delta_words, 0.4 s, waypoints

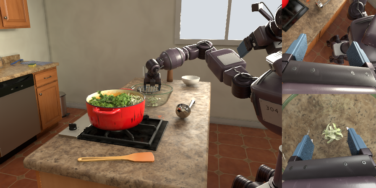R 71 412 1461, 1 89 46, 100 0 -3, 80. L 380 92 785, -12 60 79, 98 -8 21, 94. Camera 1436, 0 30 95, 100 0 0

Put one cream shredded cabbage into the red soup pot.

R right 2 down 28 away 6 cw 4 L right 1
